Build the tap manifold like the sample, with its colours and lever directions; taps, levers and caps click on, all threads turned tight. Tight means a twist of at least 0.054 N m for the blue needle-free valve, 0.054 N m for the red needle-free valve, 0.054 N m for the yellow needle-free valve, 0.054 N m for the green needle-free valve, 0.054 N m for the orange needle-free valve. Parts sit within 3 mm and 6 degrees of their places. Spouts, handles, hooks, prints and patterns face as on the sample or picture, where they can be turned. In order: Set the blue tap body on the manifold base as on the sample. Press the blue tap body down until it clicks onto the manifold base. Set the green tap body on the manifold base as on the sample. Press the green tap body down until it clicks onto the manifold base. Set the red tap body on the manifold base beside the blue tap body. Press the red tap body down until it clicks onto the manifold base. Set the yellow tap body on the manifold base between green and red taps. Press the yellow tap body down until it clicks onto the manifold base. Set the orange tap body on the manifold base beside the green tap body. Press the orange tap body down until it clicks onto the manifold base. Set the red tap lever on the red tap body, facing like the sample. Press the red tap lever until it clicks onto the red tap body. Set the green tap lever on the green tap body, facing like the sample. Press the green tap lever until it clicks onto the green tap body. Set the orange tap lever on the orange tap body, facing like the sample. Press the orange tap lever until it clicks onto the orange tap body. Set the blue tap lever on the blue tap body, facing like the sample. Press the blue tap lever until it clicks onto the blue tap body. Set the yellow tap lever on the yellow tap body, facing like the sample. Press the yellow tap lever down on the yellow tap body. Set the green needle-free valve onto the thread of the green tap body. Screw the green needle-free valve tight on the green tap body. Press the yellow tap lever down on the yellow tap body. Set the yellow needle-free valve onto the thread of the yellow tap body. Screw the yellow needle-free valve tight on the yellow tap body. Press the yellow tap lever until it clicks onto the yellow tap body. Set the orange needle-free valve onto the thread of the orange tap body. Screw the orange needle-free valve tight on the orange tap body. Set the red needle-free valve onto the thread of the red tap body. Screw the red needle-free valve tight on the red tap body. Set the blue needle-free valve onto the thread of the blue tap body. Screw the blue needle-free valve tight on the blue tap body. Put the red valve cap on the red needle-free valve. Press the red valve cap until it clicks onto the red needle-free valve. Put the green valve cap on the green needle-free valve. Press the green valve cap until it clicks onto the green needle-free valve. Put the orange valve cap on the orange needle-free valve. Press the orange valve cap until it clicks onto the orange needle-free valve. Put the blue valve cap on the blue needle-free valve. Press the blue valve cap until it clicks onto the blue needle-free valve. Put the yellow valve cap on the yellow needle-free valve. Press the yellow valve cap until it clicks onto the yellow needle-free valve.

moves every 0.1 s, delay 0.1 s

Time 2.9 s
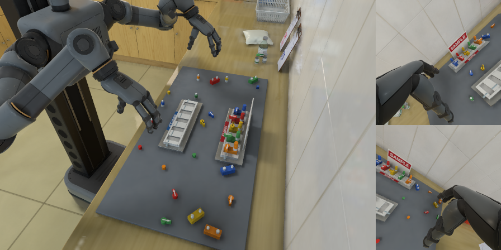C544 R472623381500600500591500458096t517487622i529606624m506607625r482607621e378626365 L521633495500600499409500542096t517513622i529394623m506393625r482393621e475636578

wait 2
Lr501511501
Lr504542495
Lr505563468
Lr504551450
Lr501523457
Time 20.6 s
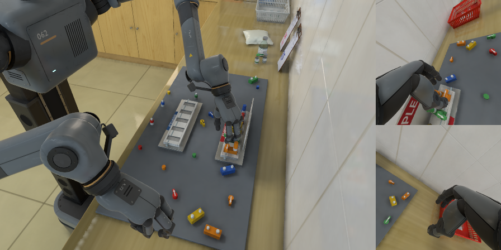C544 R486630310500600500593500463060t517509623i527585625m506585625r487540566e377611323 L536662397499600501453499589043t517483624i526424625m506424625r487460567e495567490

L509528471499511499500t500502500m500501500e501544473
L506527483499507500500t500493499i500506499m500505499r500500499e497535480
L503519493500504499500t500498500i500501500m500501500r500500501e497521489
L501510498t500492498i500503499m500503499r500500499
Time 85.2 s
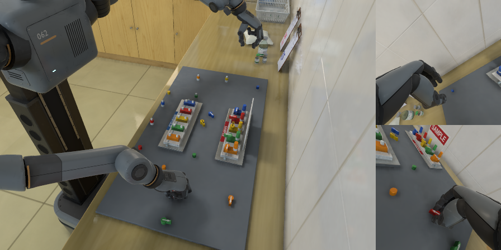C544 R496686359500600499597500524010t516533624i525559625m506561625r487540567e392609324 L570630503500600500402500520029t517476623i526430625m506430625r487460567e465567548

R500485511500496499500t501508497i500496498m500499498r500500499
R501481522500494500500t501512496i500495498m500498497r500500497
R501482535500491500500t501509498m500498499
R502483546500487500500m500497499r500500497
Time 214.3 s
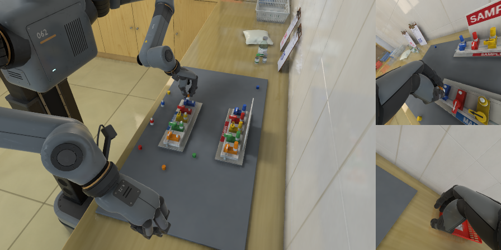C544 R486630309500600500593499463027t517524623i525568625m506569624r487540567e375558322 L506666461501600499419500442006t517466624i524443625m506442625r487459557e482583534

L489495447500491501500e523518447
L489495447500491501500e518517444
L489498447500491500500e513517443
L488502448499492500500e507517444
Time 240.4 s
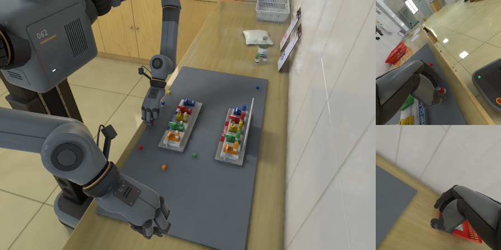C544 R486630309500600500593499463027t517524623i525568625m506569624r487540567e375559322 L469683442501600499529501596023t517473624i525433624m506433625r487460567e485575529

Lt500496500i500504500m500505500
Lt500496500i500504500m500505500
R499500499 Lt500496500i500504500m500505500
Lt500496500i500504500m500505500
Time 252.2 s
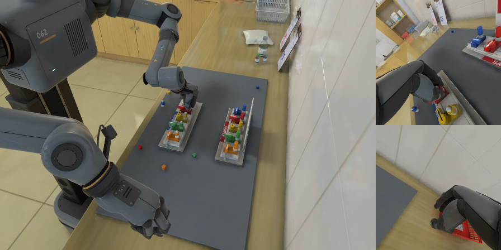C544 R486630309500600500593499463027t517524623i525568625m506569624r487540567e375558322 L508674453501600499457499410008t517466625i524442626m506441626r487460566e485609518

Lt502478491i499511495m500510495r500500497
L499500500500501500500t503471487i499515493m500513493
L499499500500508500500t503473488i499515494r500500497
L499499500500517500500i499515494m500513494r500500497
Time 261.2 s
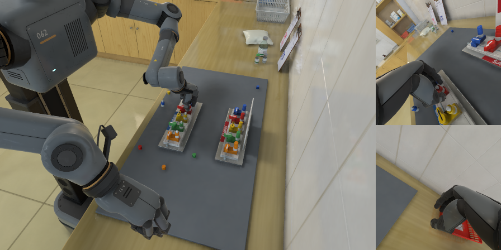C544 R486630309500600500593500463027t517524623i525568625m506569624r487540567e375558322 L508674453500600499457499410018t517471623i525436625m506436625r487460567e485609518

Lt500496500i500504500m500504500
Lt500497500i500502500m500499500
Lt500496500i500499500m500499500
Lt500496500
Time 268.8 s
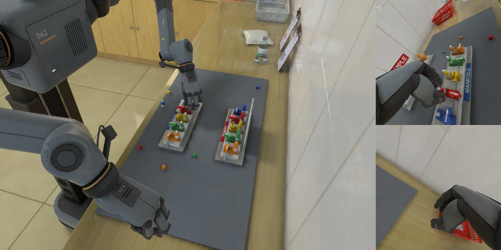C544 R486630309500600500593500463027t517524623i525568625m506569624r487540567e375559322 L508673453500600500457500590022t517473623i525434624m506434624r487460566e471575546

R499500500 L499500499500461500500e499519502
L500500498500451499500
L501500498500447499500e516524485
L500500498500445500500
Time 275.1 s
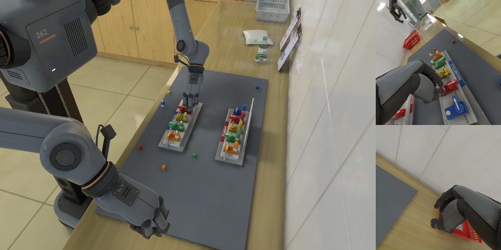C544 R486630309500600500593499463027t517524623i525568625m506569624r487540567e375558322 L507674454500600500523499597004t519463623i525441624m506442624r486457557e479571536

L502499498499540501500
R501501500 L501499497499532501500
L500499497500520501500
L499499497500509500500t497476489i499516494
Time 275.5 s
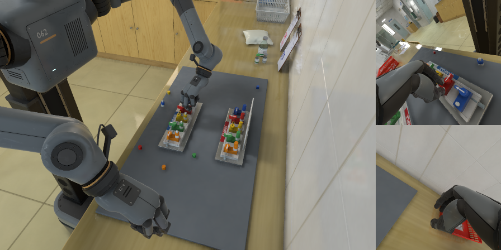C544 R486630310500600500593500463027t517524623i525568625m506569624r487540567e375558322 L508674454500600499568500573004t521462623i525439625m506442624r486457557e485577530

hold
L499499498
Lt495476489
R500500499 L499499498500504501500
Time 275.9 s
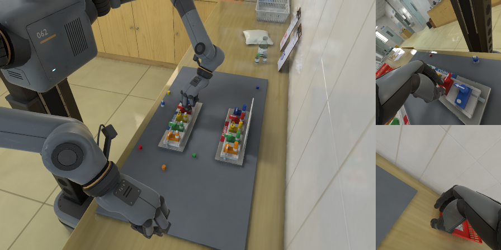C544 R486630310500600500593499463027t517524623i525568625m506569624r487540567e375558322 L508674454500600499574500568004t521461623i525439625m506443623r486457557e485578528

R499500499 L499499497500511501500
L499499497500516500500e507501487
L498499498500518500500t494477489
L498499499500515501500
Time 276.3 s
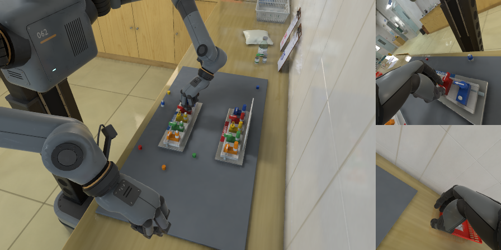C544 R486630310500600500593499464027t517524623i525568625m506569624r487540567e375558322 L508674454500600499584500555003t521461623i525439625m506444623r486457557e487579526

hold
Lt492477489i499517494m500506496
L497499499500501500500
R500499500
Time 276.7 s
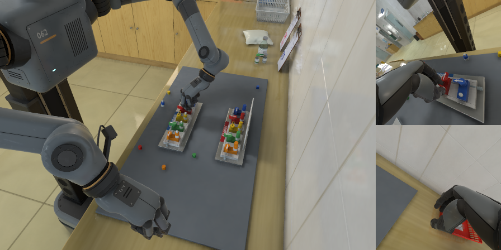C544 R486630309500600500593500463027t517524623i525568625m506569624r487540567e375558322 L508674454500600499588501547002t522461623i525439625m506444623r486457557e488580523

Lt490478489
Lt495488495i499510497m500504498
Lt499499500i500501500m500501500
Lt500501500i500499500m500499500
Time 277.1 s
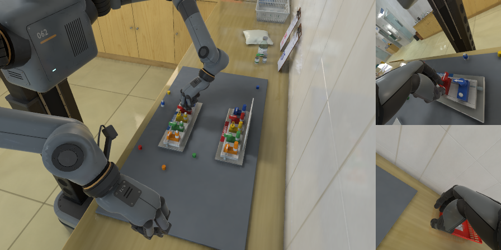C544 R486630309500600500593500463027t517524623i525568625m506569624r487540567e375558322 L508674454500600498588501547003t522461623i525439625m506444623r486457557e488580523

Lt499501500i500498500m500498500
Lt499501500i500498500m500497500
Lt499501499i500497500m500497500
Lt499503499i501494500m500495500
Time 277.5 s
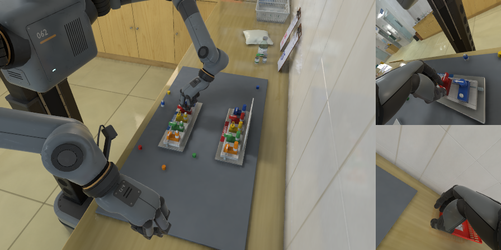C544 R486630309500600500593500463027t517524623i525568625m506569624r487540567e375558322 L508674453500600499589501546008t523465623i525438625m506442623r486457557e488580523

Li501493500
Lt499502500i501493501m500498500
Lt499500500i501493501
L499498501t498507501i501489501m500495501r500501504
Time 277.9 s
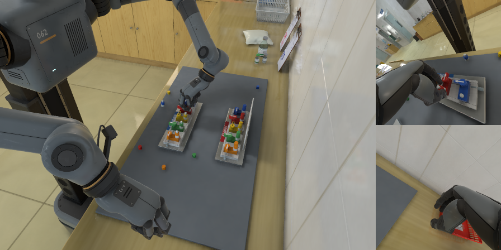C544 R486630309500600500593500463027t517524623i525568625m506569624r487540567e375558322 L508674453500600499589501546015t522467623i525434624m506438623r486457557e488580523

L499495501t497507501i501489500m500494501r500502506
L497489502500498500500t496507501m500494501r500502507
L494482504500494500500i500499500r500501505
L486483510500486500500i499506500r500500504
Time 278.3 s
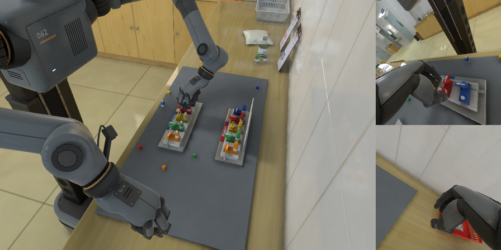C544 R486630309500600500593500463027t517524623i525568625m506569624r487540567e375558322 L507671454500600499588501548030t518474624i526423624m506432624r487459563e488578524

L474491518500474500500t499501500i499507500
L464501525501464500500
L459508530501458500500
L459512528500459500500
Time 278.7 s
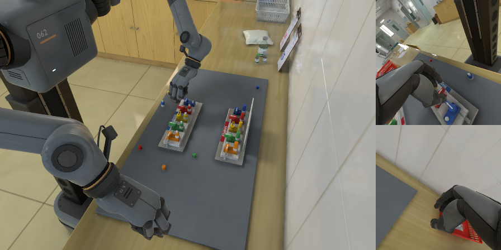C544 R486630309500600500593500464027t517524623i525568625m506569624r487540567e375558322 L495668462501600500560499580028t517475624i526430624m506431624r487459566e476571539

R499500500 L463514523499463500500
L470514518499469500500
L481509511499480500500
L490505504499491500500e492493502
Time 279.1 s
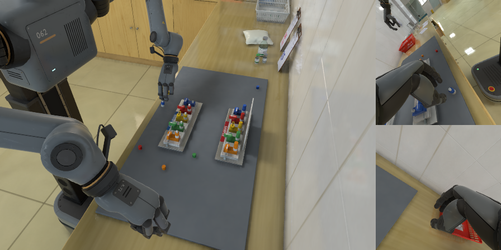C544 R486630310500600500593499464027t517524623i525568625m506569624r487540567e375558322 L481674472500600500513500599028t517475624i526431624m506431624r487459566e457566553

L495504503500495500500e499494497
L497504502500496500500e500495498
L494504503500496501500e499497499
hold
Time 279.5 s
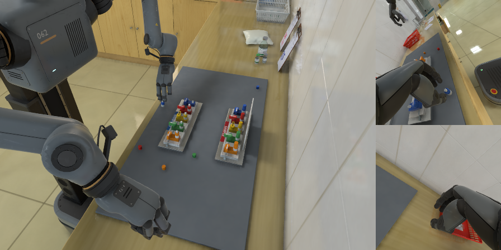C544 R486631309500600500593500463027t517524623i525568625m506569624r487540567e375559322 L479676473501600500505500600028t517475624i526431624m506431624r487459566e455564554

L498501503
L500501502
hold
hold
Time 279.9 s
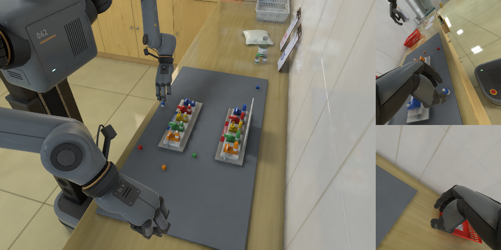C544 R486630309500600500593499463027t517524623i525568625m506569624r487540567e375559322 L479676474500600500504500600028t517475624i526431624m506431624r487459566e455564554

R500500500 L499502499501499500500
L499505498
L500509497500500499500
L500512498
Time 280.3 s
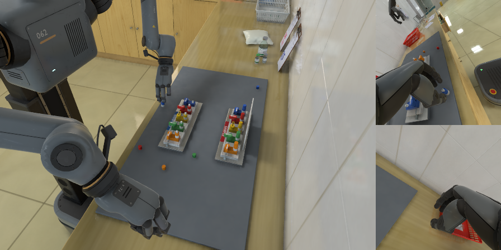C544 R486630309500600500593499463027t517524623i525568625m506569624r487540567e375559322 L478678473500600501503499600028t517475624i526431624m506431624r487459566e457564553

R500500500 L499513498
L499512499t500497500i500502500m500502500
L498509500t500495500i500504500m500504500
L499506500i500504500m500504500
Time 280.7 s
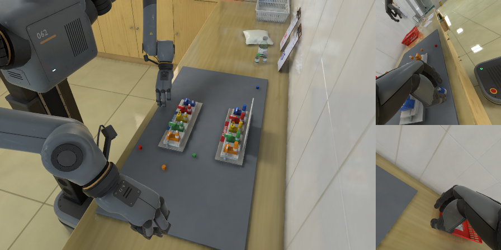C544 R486630309500600500593500463027t517524623i525568625m506569624r487540567e375559322 L478683473501600500503499600025t517474624i525432624m506432624r487459566e462566551

Lt500495500i500504500m500505500
Lt500496500i500504500m500505500
Lt500496500i500504500m500505500
Lt500495500i500504500m500505500
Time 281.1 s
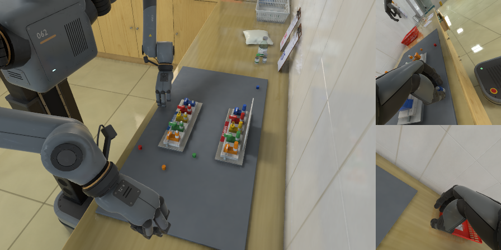C544 R486630309500600500593500463027t517524623i525568625m506569624r487540567e375559322 L478684472501600500503500600014t517468624i525437625m506438624r487459566e462568551

Lt500495500i500505500m500505500
Lt499500500i500505500m500499500
L500500501i500505500m500499500
Lt500494498i500501499m500503499
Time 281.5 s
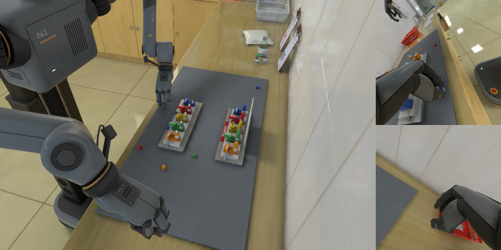C544 R486630309500600500593499463027t517524623i525568625m506569624r487540567e375559322 L478684472501600500503500600010t517467624i525441625m506440625r487459566e462568551

L500500501t501489497i500501499m500506498r500500498
Lt501492498i500500499m500504499r500500497
Lt501493498i500502499
Lt501492498i500503499m500504498r500500497
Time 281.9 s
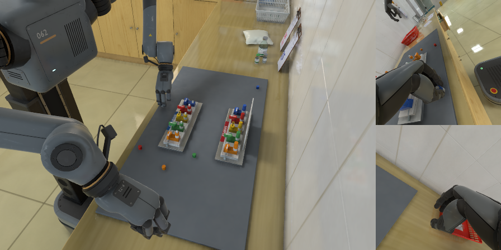C544 R486630309500600500593500463027t517524623i525568625m506569624r487540567e375559322 L478684473501600500503500600008t517465624i525440625m506441625r487459564e462568551

L500498500i500504499m500505498r500500497
L501494500500499500500
L505488498500494500500r500500497
L510484496500486501500
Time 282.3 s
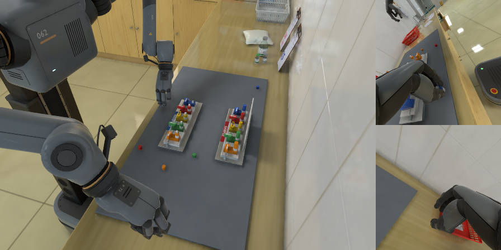C544 R486630309500600500593500463027t517524623i525568625m506569624r487540567e375559322 L479682473501600500502500600007t517465624i525441624m506441625r487459561e461567551

L513484496500481501500
L513489497501481500500t501491498m500505498r500499498
L512493497500482500500t502490497i500504499m500506498
L512494496500482500500t502489496i500505498m500506497r500499498
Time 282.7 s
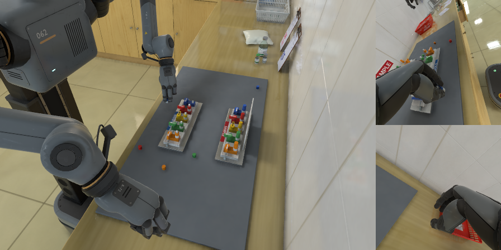C544 R486630310500600500593499463027t517524623i525568625m506569624r487540567e375559322 L484677471501600501475499597007t517465624i525441625m506441625r487459558e456568555

L512494496500482500500t501491497i500504498r500499499
L515493495500479500500t500493498i500504499m500505498
L520491494500469500500
L525488492500459499500
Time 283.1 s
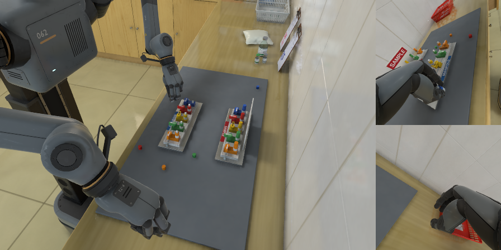C544 R486630309500600500593499463027t517524623i525568625m506569624r487540567e375559322 L490674469500600501447499585007t517465624i525441624m506441625r486457557e455569555

L526488492500454499500t501491498
L524489493501453499500t501490497
L522493494501454499500t501489496i500505498m500506497
L519497496501454499500
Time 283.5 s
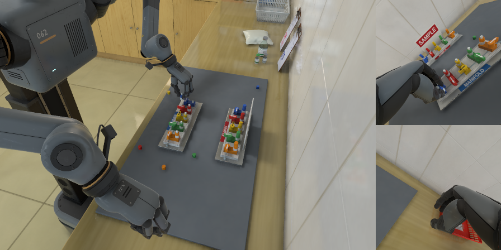C544 R486630309500600500593499463027t517524623i525568625m506569624r487540567e375559322 L501669466500600501405500533007t517465624i525441625m506441625r486457557e462574552

L517499497502454499500t501490497
L515500497502454499500
L512501498502454499500e530525467
L510501499502454499500e526522466
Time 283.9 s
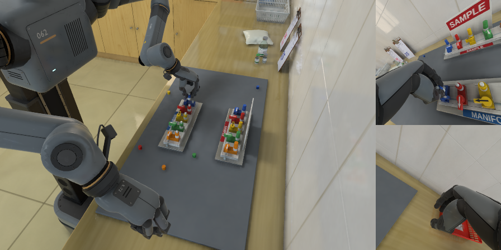C544 R486630310500600500593499463027t517524623i525568625m506569624r487540567e375559322 L508669465500600501406500465007t517465624i525441624m506442624r486457557e475586542

L508501500502454499500e521520468
L506501501502455499500
L504501502502456499500
L502501503501461499500
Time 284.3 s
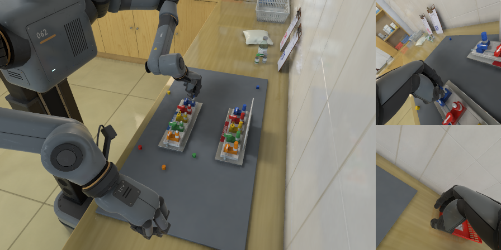C544 R486630309500600500593499463027t517524623i525568625m506569624r487540567e375558322 L511669465501600502450502414007t517465624i525441624m506442624r486457557e484595529

L501500502501472500500
L501500502500485500500
L501500501500495500500i500504499m500505498
Lt500492498i500503499m500504499
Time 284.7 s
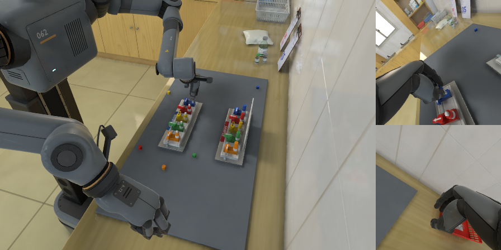C544 R486630309500600500593500463027t517524623i525568625m506569624r487540567e375558322 L512669466500600503483503401007t517465624i525441624m506442624r486457557e486600524

hold
Lm500504498
L500501500
L500503500500499501500
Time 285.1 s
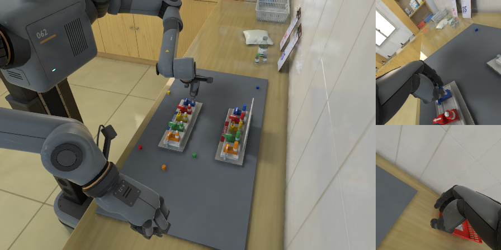C544 R486630309500600500593500463027t517524623i525568625m506569624r487540567e375558322 L512669466500600503483503402007t517465624i525441624m506441625r486457557e486600524

L500505500
L500506500500499500500
L499506501e498508500
L499506501e498507500
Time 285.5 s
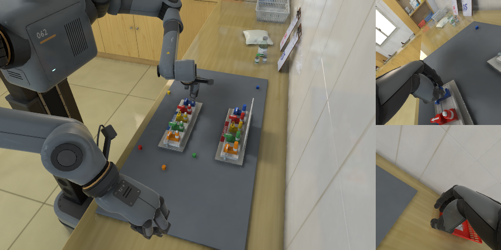C544 R486630309500600500593500463027t517524623i525568625m506569624r487540567e375558322 L512671466499600503484503401007t517465624i525441624m506441625r486457557e486601523

L499505500e498506500
L500503500
L500503500
L500501500
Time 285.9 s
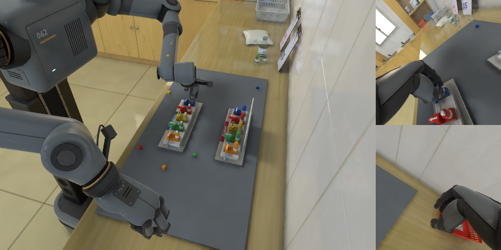C544 R486630309500600500593499463027t517524623i525568625m506569624r487540567e375558322 L512673466499600503484503401007t517465624i525441624m506441625r486457557e485604523

R500500500 Lt501491498m500505498
Lt501491497i500504499
hold
L500501500500502500500t502486495i499507498m500508497
L499501500500511500500t503477491i499511496m500512494r500500501
L499500500500523501500t504473488i499514494m500514493
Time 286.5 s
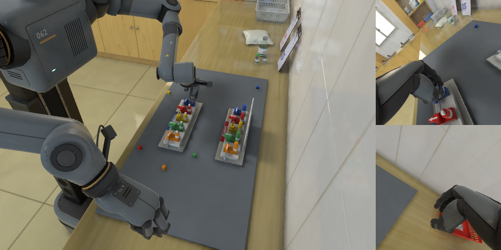C544 R486630309500600500593499463027t517524623i525568625m506569624r487540567e375558322 L512673466499600503481503402006t517464623i525441624m506442625r486457557e485604523

L499500500499538501500r500500499
L499500500499549501500t503474489r500500499
L499500501499552502500i499513495
L500500501498553502500t502474489e481470533
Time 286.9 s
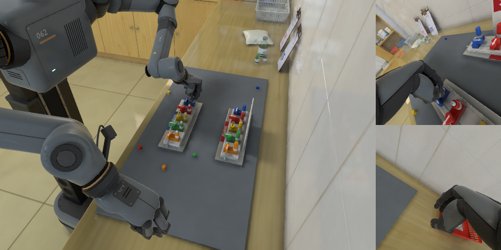C544 R486630309500600500593499463027t517524623i525568625m506569624r487540567e375558322 L511673466500600503429502430005t518463623i525441624m506442624r486457557e482598531

L500500500498554501500
L499500500498553501500
L500500501498553501500
L500500501499553501500
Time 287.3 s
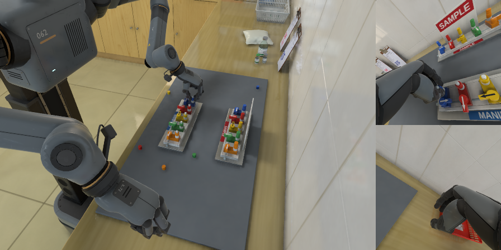C544 R486630310500600500593499464027t517524623i525568625m506569624r487540567e375559322 L511673466500600502400500502005t518463623i525441624m506442624r486457557e472586545

L500500501499553501500
L500500501499549501500
L500500501498539501500
L500500500499529501500e502488497
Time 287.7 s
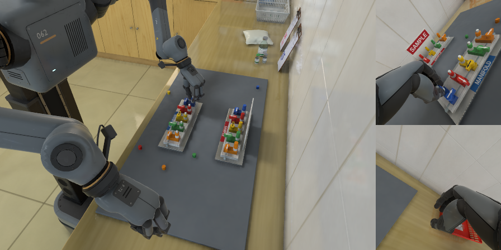C544 R486630309500600500593499463027t517524623i525568625m506569624r487540567e375559322 L511673467501600501428499570005t519463623i525441624m506442624r486457557e463576552

L500500500499525501500
L500500500499524501500
R500500500 L500500500500519500500
L500500500500515500500
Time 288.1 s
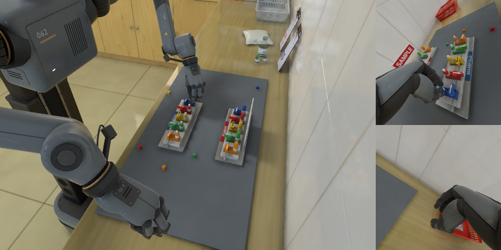C544 R486630309500600500593499463027t517524623i525568625m506569624r487540567e375558322 L511674467500600500459500591005t519463623i525441624m506442624r486457557e465570549

L500500500500513500500
L501500501501512500500t500474489
L501500501502512500500
L501500501501513500500
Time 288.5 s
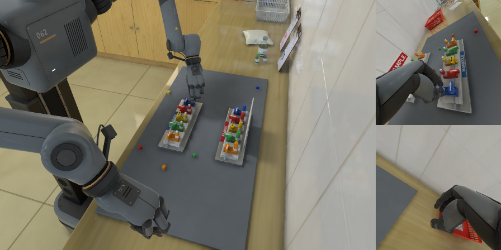C544 R486630309500600500593499463027t517524623i525568625m506569624r487540567e375558322 L511674467500600500477500597005t518463623i525441624m506442624r486457557e470564544

L500500501500513500500
L500500501500513501500
L501500501501518501500
L501501501501530500500
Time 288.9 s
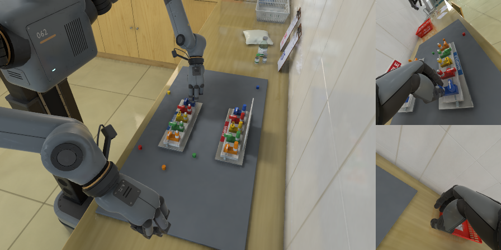C544 R486630310500600500593499463027t517524623i525568625m506569624r487540567e375558322 L511674467500600500497500600005t518463623i525441624m506442624r486457557e471565543

L501500501500540500500
L501500501500547501500
L501500500500551501500
L501500500500553500500e525514469
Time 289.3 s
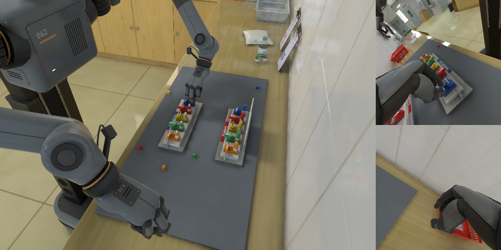C544 R486630310500600500593499463027t517524623i525568625m506569624r487540567e375558322 L511674467500600499555501584005t518463623i525441624m506442624r486457557e478571538

L501500500500553500500
R499500499 L501500499501553500500
L501500499501552500500e517509468
L500500499501542500500
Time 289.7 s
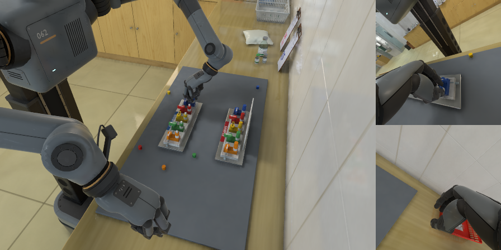C544 R486630309500600500593499463027t517524623i525568625m506569624r487540567e375559322 L512674467499600498598501521005t518463623i525441624m506442624r486457557e487577525

L500500499501530499500
L500500500501516499500
L500500500501506500500
hold
